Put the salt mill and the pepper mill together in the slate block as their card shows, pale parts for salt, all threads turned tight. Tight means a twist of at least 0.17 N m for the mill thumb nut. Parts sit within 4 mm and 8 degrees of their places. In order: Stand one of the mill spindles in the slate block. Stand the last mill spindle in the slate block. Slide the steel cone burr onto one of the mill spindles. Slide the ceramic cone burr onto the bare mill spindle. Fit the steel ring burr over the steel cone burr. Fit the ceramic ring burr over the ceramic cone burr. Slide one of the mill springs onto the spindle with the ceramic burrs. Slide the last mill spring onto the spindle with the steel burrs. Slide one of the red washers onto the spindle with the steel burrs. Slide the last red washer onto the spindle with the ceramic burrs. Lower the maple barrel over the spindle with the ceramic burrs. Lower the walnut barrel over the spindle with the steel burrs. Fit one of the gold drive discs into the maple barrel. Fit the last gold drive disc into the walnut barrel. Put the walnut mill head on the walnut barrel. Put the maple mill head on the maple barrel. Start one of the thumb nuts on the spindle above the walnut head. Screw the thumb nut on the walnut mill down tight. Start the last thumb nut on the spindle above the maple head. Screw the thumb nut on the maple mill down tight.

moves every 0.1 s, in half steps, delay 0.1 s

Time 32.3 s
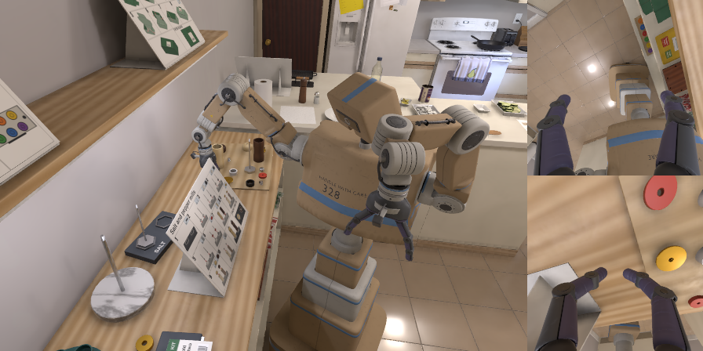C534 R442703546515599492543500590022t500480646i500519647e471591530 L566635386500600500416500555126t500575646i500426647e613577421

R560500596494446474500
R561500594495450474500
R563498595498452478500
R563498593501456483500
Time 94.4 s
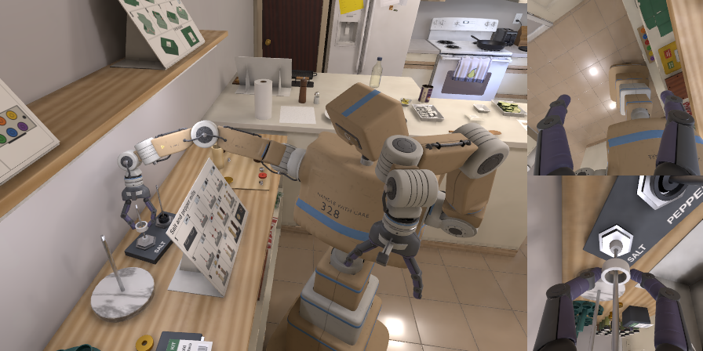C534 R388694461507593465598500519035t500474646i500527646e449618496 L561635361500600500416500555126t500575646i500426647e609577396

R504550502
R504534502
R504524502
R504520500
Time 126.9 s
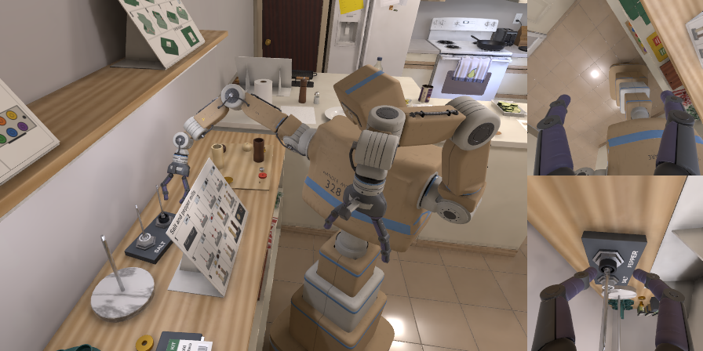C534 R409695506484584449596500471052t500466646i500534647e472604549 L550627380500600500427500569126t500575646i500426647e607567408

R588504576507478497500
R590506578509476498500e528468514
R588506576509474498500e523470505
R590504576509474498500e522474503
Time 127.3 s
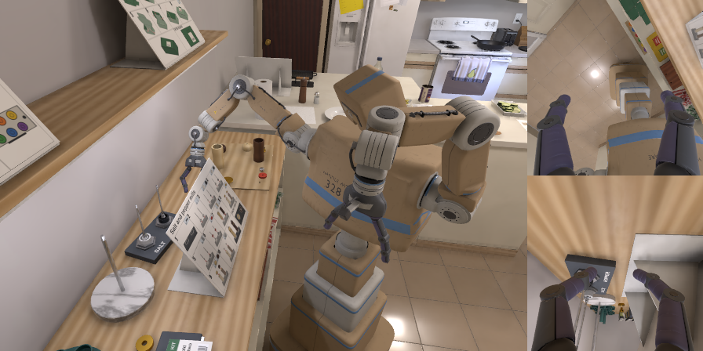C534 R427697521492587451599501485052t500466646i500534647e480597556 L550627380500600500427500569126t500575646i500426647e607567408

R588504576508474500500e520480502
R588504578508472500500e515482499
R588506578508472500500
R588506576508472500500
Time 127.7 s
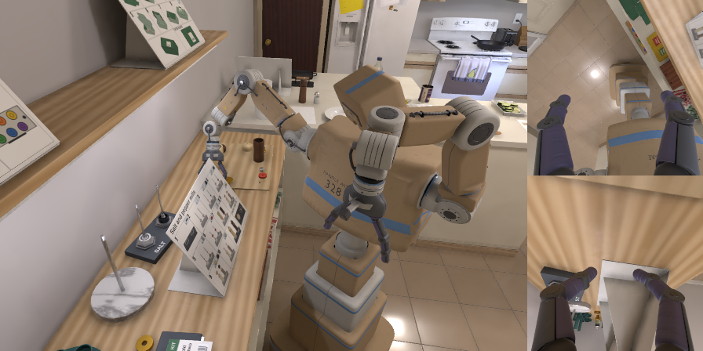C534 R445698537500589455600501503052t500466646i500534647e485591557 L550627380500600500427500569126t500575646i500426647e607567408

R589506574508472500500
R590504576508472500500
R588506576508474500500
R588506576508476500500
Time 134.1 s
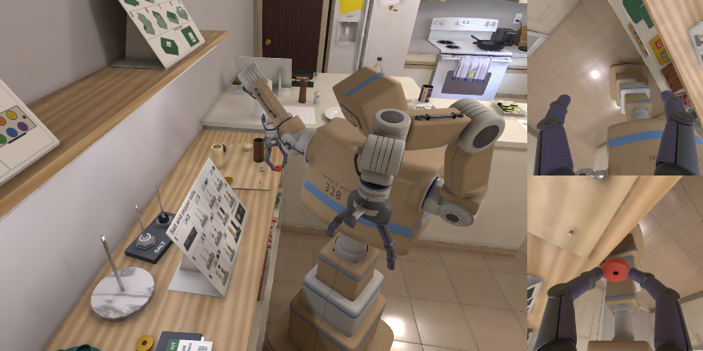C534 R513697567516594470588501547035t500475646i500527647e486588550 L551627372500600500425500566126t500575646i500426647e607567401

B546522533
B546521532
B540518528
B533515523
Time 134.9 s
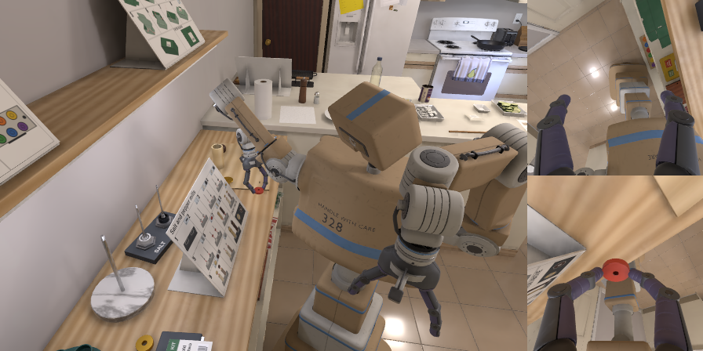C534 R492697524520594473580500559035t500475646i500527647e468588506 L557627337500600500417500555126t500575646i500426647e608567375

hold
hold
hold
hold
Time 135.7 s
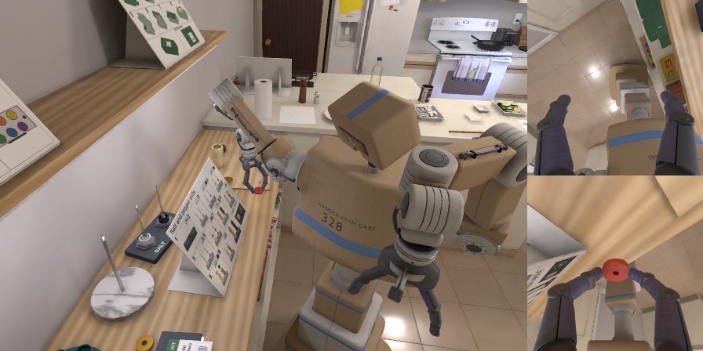C534 R492696525520594473580500559035t500475646i500527647e468587505 L557627338500600500417500555126t500575646i500426647e608567375

R502398501500502500500e518454445
R493388506t500506498i500492498e508466443
R478388511498504499500i500490497e503480456
R456400519498504499500t500507498i500489497e516482481
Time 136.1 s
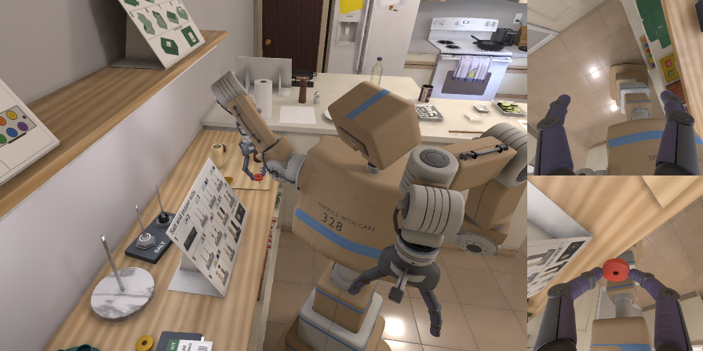C534 R491677525519595474581500559035t500475646i500527647e471578493 L557627337500600500417500555126t500575646i500426647e608567375

R432414529497504501500t500508498i500488497e534480507
R414442536497504501500t500509497i500487496e540486540
R404468539497506501500e539498563
R393486541499506502500
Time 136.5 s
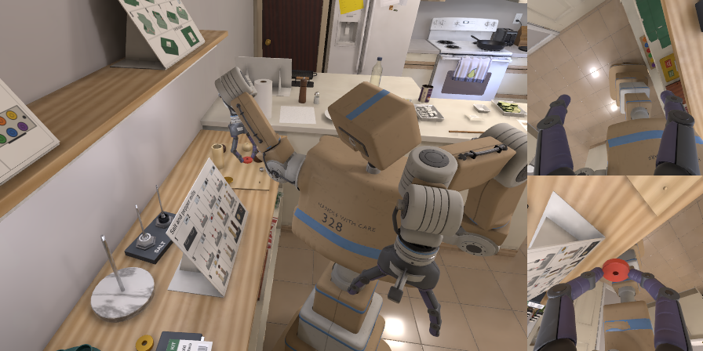C534 R478660530519594473582500557034t500475646i500526646e476575493 L557627337500600500417500555126t500575646i500426647e608567375

R390496542499506502500i500487497
R387498540499506502500
R387498534499506502500
R387498519501506503500
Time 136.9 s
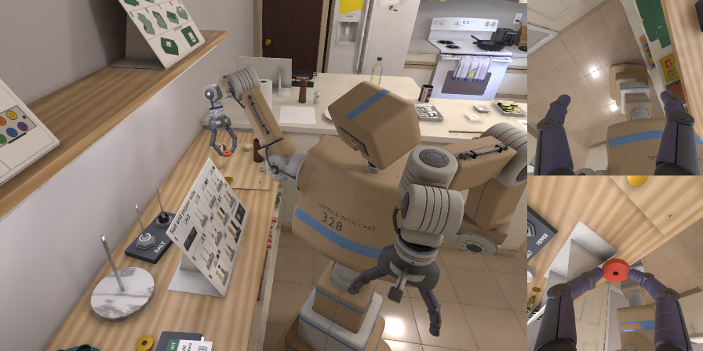C534 R456658538519594472584499554034t500475646i500526646e482580510 L557627337500600500417500555126t500575646i500426647e608567374

R385498501501506503500
R386498473501506503500
R396500449501506503500
R412500425499506502500
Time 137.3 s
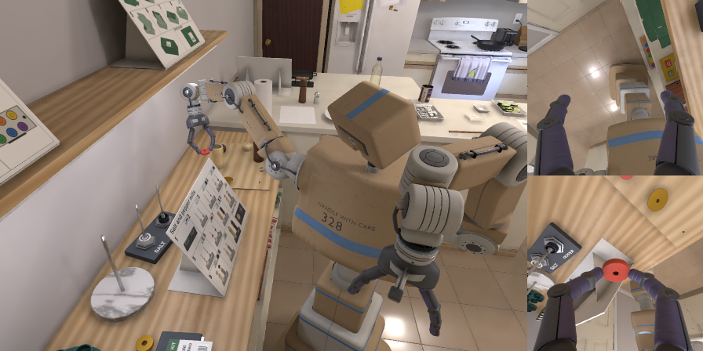C534 R433658539518594471586499551034t500475646i500526646e476593519 L557627338500600500417500555126t500575646i500426647e608567374

R428498411498506504500 L504498500
R439498400498506504500
R446498394
R450498395499504502500
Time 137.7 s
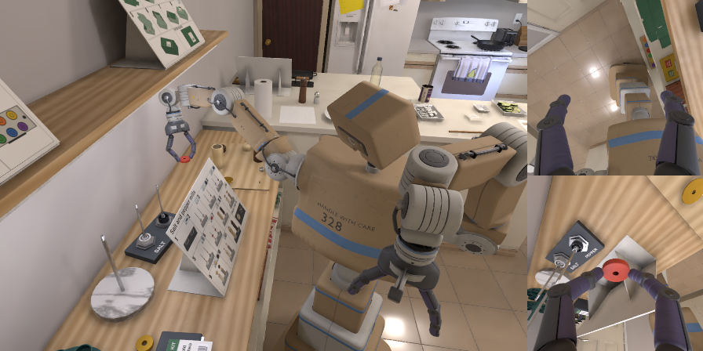C534 R417658522516594471588499547034t500475646i500526646e467595512 L557627337500600500417500555126t500575646i500426647e608567374

R450498394499506502500
R452498394
R456498400497504503500
R462500418
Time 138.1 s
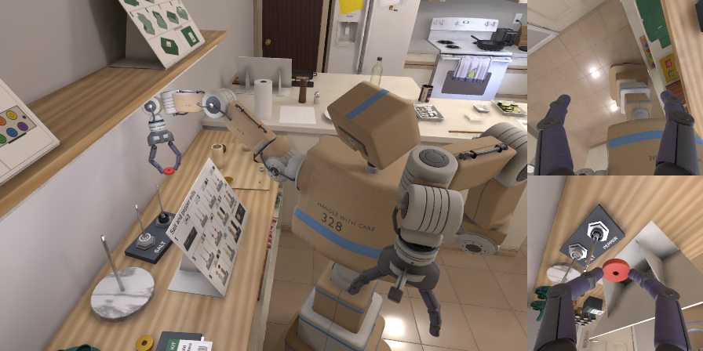C534 R406658501516595472589499545034t500475646i500526646e461593503 L557627337500600500417500555126t500575646i500426647e608567375

R475504440
R489504468
R498500488t500507498i500489497
Rt500504499i500493498
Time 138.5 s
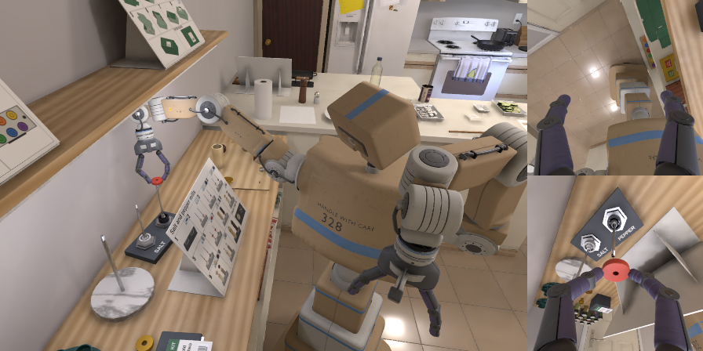C534 R400660488515594471590500544034t500475646i500526646e457595497 L557627337500600500417500555126t500575646i500426647e608567375

Ri500494499
hold
Rt500504499
R504496500
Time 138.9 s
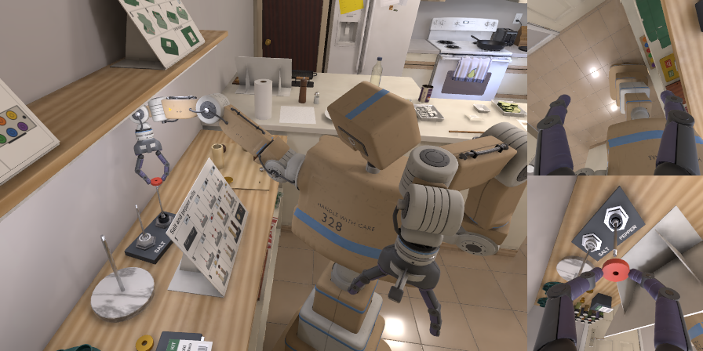C534 R400660487514594470590500544035t500475646i500527647e457595497 L557627337500600500417500555126t500575646i500426647e608567375

hold
R504494500
hold
hold
hold
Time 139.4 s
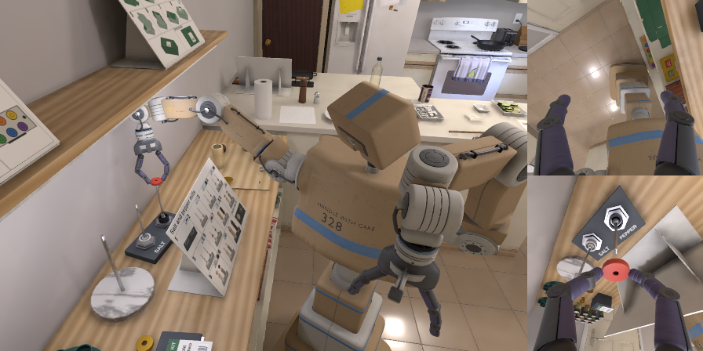C534 R400659487514594470590500544035t500475646i500527647e458595497 L557627337500600500417500555126t500575646i500426647e608567375

R498504510
R493514517501500498500
R494524515
R500532506
R504538502
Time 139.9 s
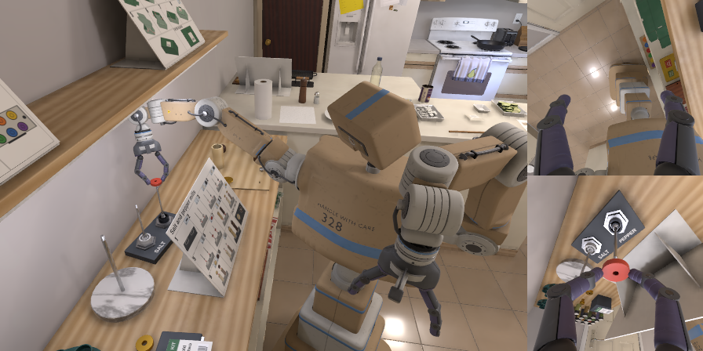C534 R398662489515594470590499544035t500475646i500527647e455599498 L557627337500600500417500555126t500575646i500426647e608567375

R506548500
R504564500
R504580502
R504588502t500505499i500492498
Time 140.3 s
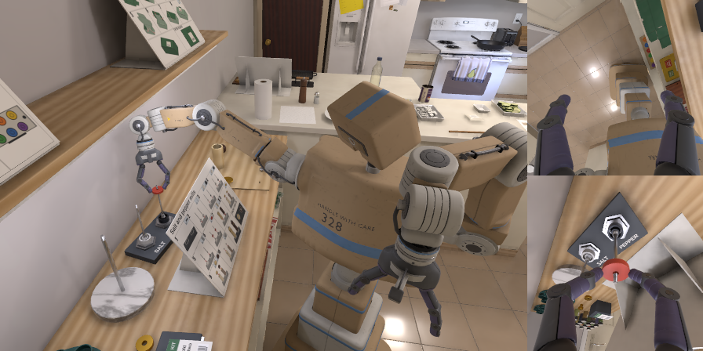C534 R398673489515594470590499544035t500475646i500527647e454602498 L557627337500600500417500555126t500575646i500426647e608567375

R504588502t500506499i500491498
R504576500t500507498i500490497
R504564500t500508498i500488497
R504542500i500487497
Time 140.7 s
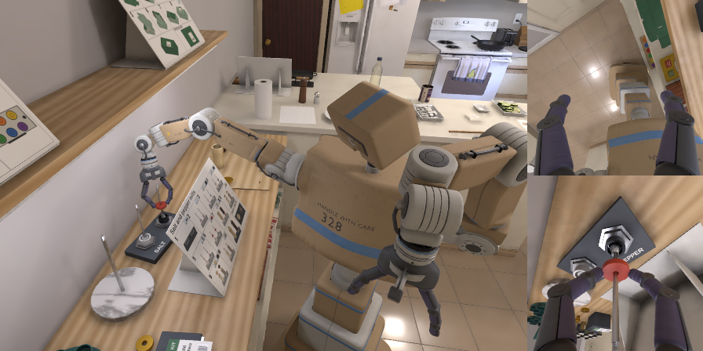C534 R398691490516594470590499544035t500475646i500526646e450610497 L557627337500600500417500555126t500575646i500426647e608567375

R504526502i500489497
R504510502t500507498i500490497
R504502502t500504499i500495499
hold
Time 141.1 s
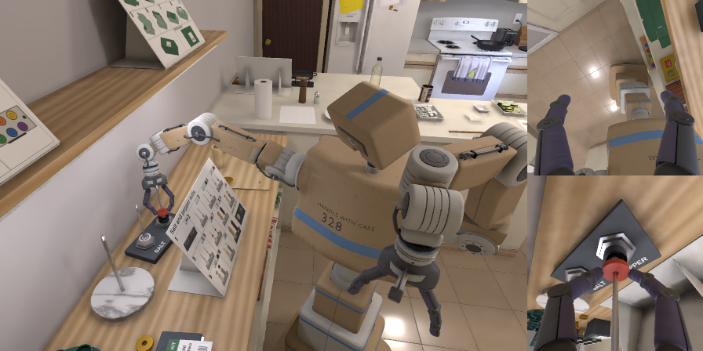C534 R398698490515594470590499544034t500475646i500526646e449613497 L557627337500600500417500555126t500575646i500426647e608567375

Ri500494499
Rt500503499i500495499
Rt500501500i500498500
R504498500500502500500t500499500i500501500
Rt500497500i500503500
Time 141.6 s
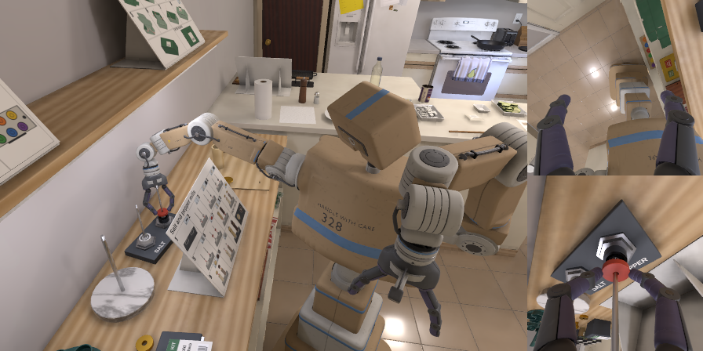C534 R398698490515594470590499544036t500474646i500527647e449613497 L557627337500600500417500555126t500575646i500426647e608567375

R504494500499500502500t500495500i500505500
R504482500t500491500i500508500
R504464500t500493500i500505500
R504440500t500496500
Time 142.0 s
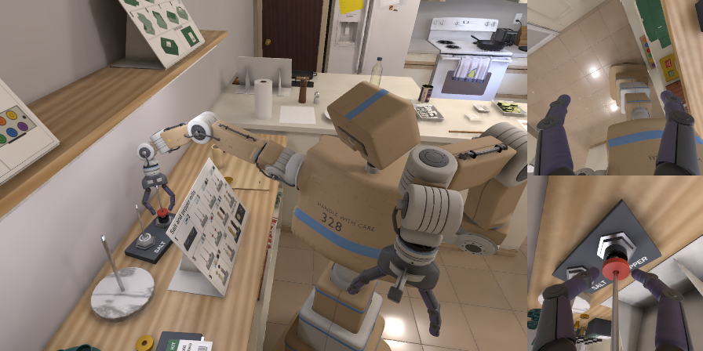C534 R398697489514594470590500544049t500467646i500533647e449612497 L557627337500600500417500555126t500575646i500426647e608567375

R504420500
R504402500
R504392502
R505384504
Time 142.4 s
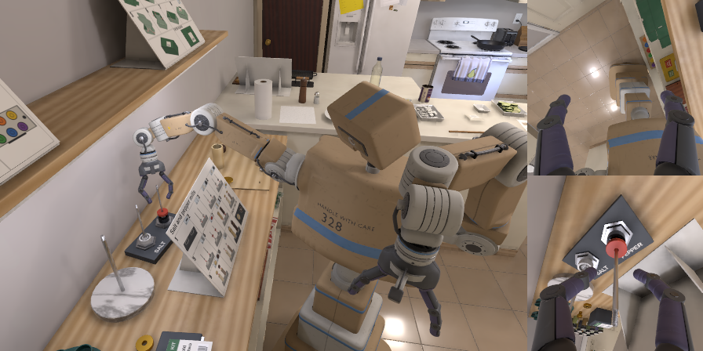C534 R398680489514594470590501544052t500465646i500534647e452605497 L557627337500600500417500555126t500575646i500426647e608567375

R510394513501502498500
R522434546501516498500
R535478579501532498500
R540508594498546499500
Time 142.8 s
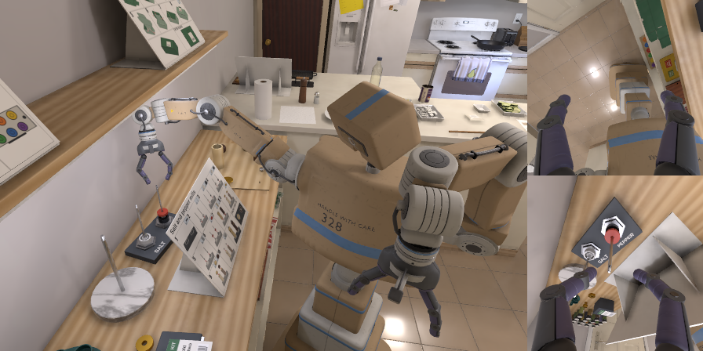C534 R400663496512594469593500537052t500465646i500534647e457597500 L557627337500600500417500555126t500575646i500426647e608567375

R539516589500552500500
R535518579501554498500
R533518572503556499500
R530516568503556499500
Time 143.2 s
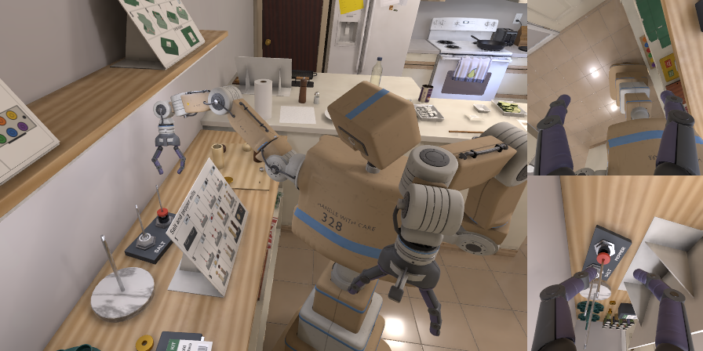C534 R407667513501594466600500501052t500465646i500534647e466593509 L557627337500600500416500555126t500575646i500426647e608567374

R530514568502556501500
R530514564500556500500
R529512561502556501500
R528512559503556499500
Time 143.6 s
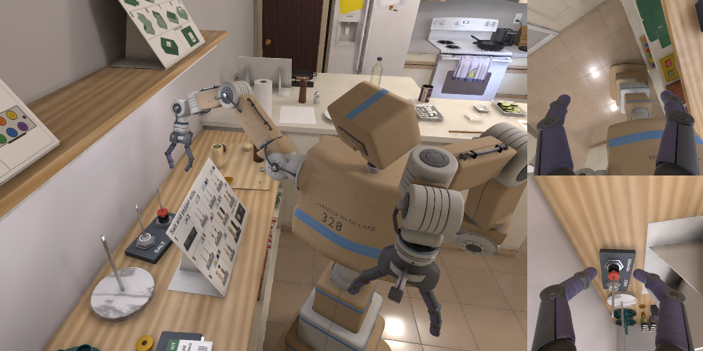C534 R412671526487594468592500462052t500465646i500534647e474590514 L557627337500600500417500555126t500575646i500426647e608567374

R526512558503556499500
R526512558500558500500
R526512558500558500500
R526512558502556501500
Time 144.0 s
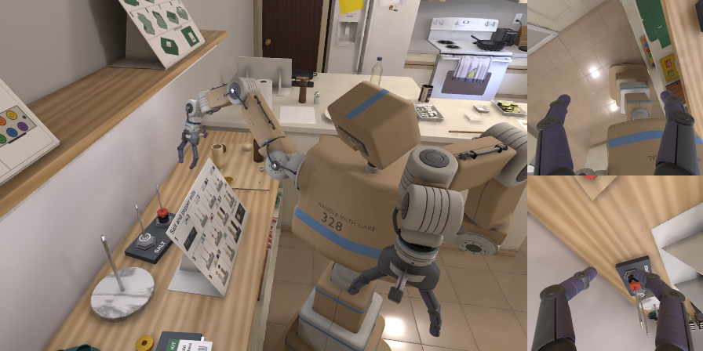C534 R417674539476594476570500428052t500465646i500534647e481588518 L557627337500600500417500555126t500575646i500426647e608567374

R526514558503556499500
R526516558501556498500
R526518558500556500500
R525522560502556501500
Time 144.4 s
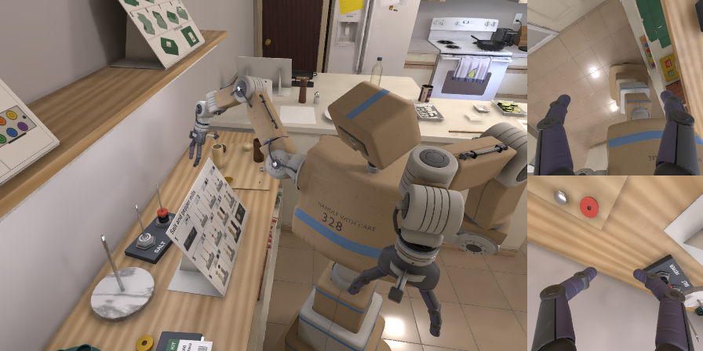C534 R421678551469594487536499407052t500465646i500534647e486588522 L557627337500600500417500555126t500575646i500426647e608567374

R527528561502556501500
R526538558500556500500
R525550555500554500500
R519568544503554499500
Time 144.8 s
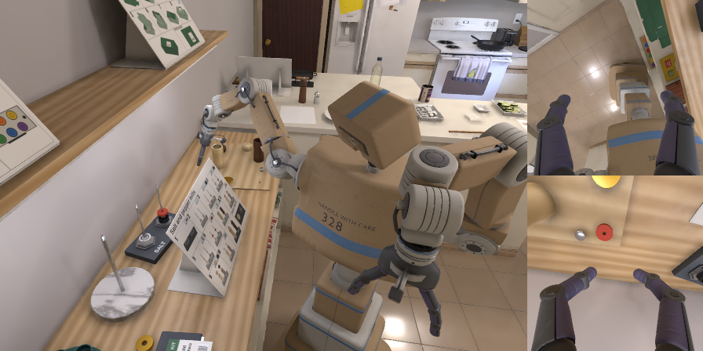C534 R426685563466594500497499400052t500465646i500534647e490591526 L557627337500600500417500555126t500575646i500426647e608567374

R513582527503550499500
R506576511502534501500
R504558502502516501500
R504532500
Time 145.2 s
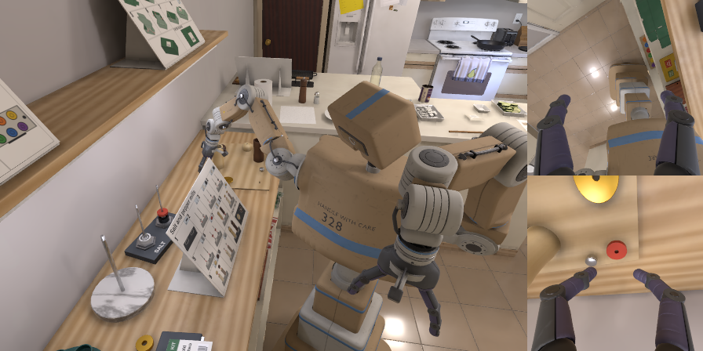C534 R428700569468594510469500405052t500465646i500534647e488600531 L557627337500600500417500555126t500575646i500426647e608567374

hold
R503498499500500500500
hold
R500500500
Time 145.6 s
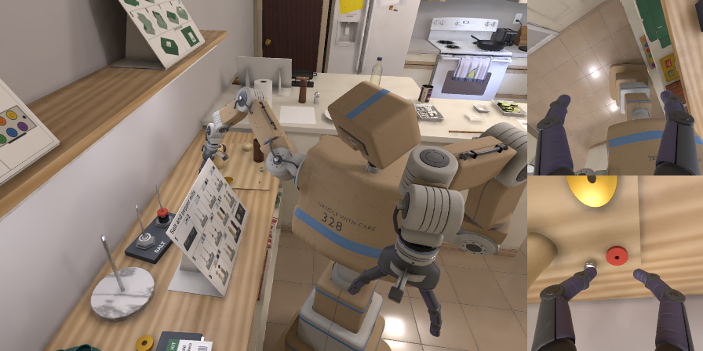C534 R428703568468594511468500405052t500465646i500534647e487602532 L557627337500600500417500555126t500575646i500426647e608567374

R499514497
R497530497
R494540498
R496544500
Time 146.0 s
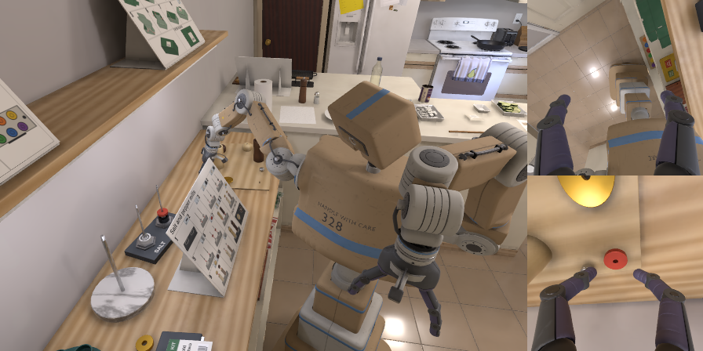C534 R427708568469594511468500405052t500465646i500534647e486605532 L557627337500600500417500555126t500575646i500426647e608567374

R497534501
R498522499
R502508501
hold
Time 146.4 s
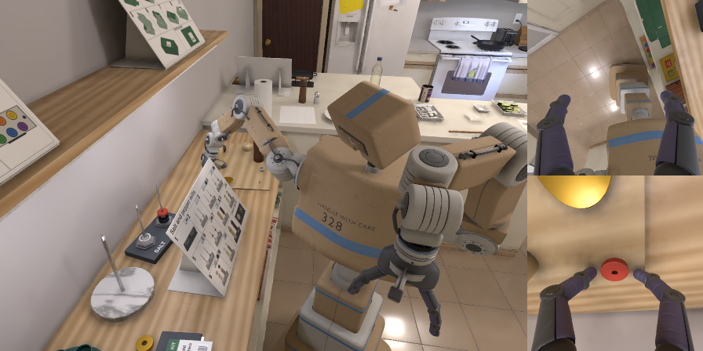C534 R426714568468594511468500405052t500465646i500534646e484610534 L557627337500600500417500555126t500575646i500426647e608567374

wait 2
Rt500505500i500495500
hold
R504498500t500505500
Rt500505500i500495500
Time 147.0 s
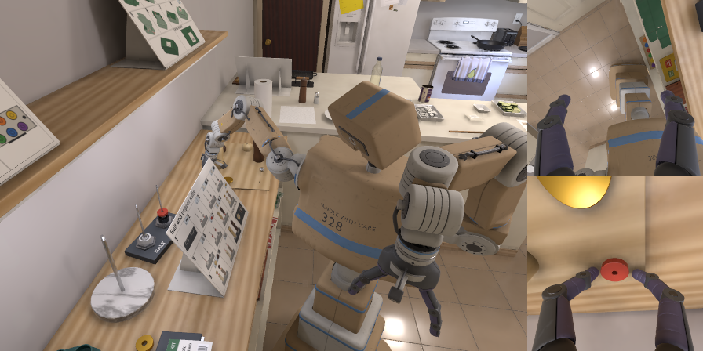C534 R426714568468594511468500405047t500469646i500532646e483611534 L557627337500600500417500555126t500575646i500426647e608567374

Rt500505500i500495500
Rt500505500i500495500
Rt500505500i500495500
Rt500503499i500497499
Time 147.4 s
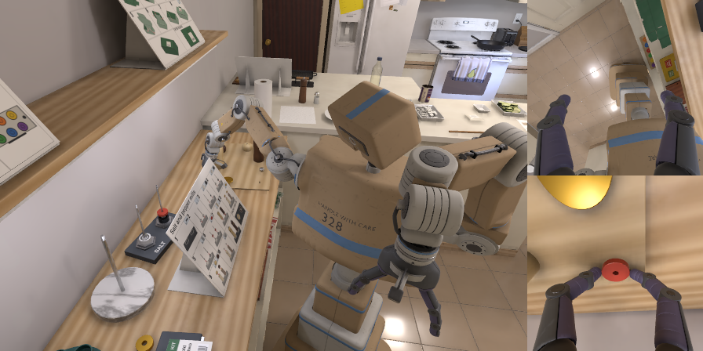C534 R426714568468594511468500405039t500472646i500529647e484610534 L557627337500600500417500555126t500575646i500426647e608567374

Rt500506498i500492498
Rt500509497i500486496
hold
Ri500486497
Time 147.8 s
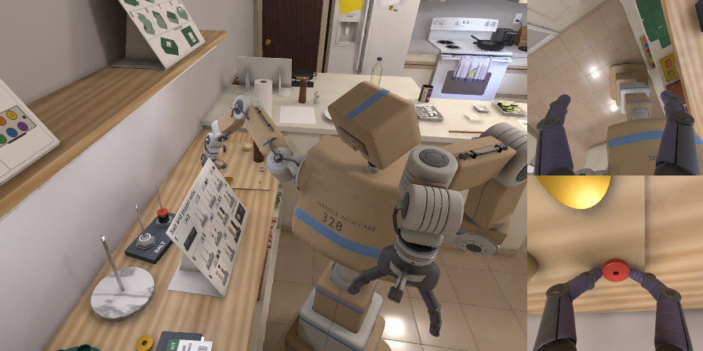C534 R426714568468594511468500405037t500474646i500528646e483610534 L557627337500600500417500555126t500575646i500426647e608567374

Ri500488497
Ri500487497
hold
R502490501
R502476501
R502450501500496500500t500507498i500489497
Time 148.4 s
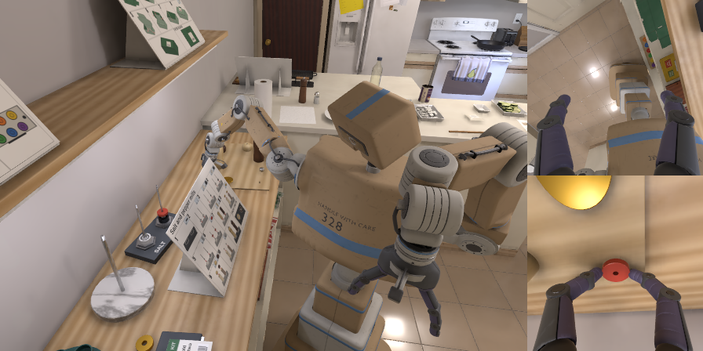C534 R426714568469594511468500405037t500474646i500527646e484610534 L557627337500600500417500555126t500575646i500426647e608567374

R504422500500490500500t500504499i500493499
R504400502500482500500i500494499
R502386501500474500500t500505499i500492499
R498380499499466502500t500506499i500490498
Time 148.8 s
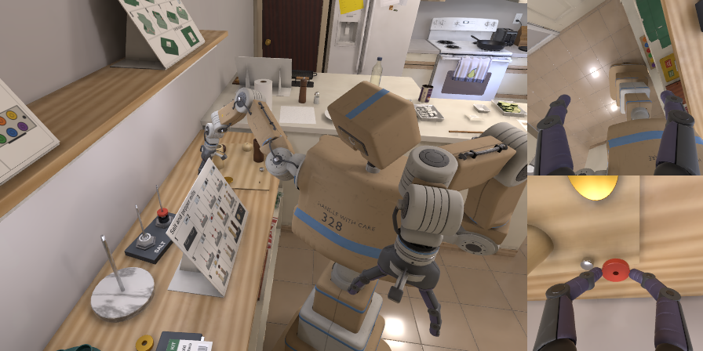C534 R426701568468594509474501403037t500474646i500528646e487601531 L557627337500600500417500555126t500575646i500426647e608567374

R494380493497462501500t500507498i500489497
R485382483498456499500t500508498i500488497
R474388468498454499500t500509497i500487496
R460402454500450500500t500509498
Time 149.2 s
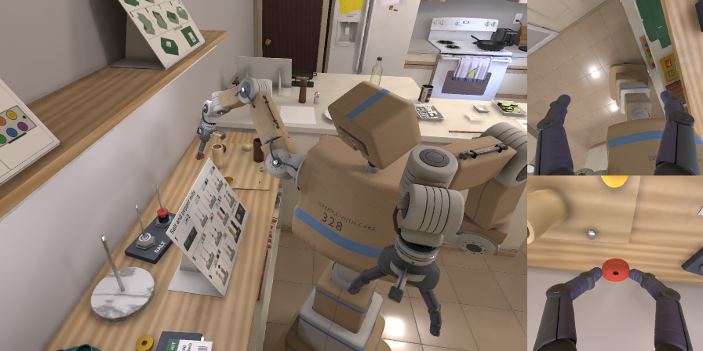C534 R424677566467594501499500400037t500474646i500527646e490591526 L557627337500600500417500555126t500575646i500426647e608567374

R448422438497448501500
R438444425497446501500
R432464418497446501500
R428480412500444500500
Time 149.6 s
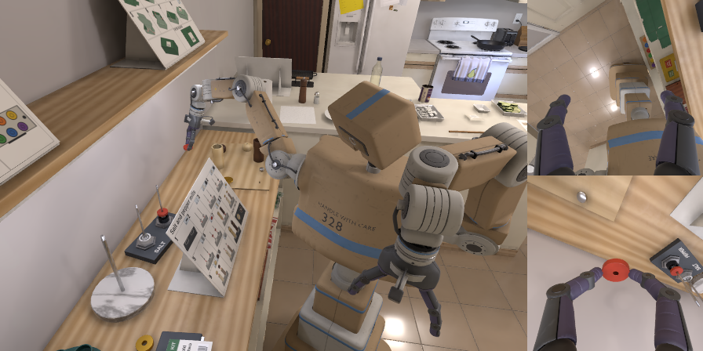C534 R414661554469594489534500406036t500474646i500527646e484587520 L557627337500600500417500555126t500575646i500426647e608567374

R428492411499444502500
R432496406499442502500
R439496400497442501500
R451496398497444501500
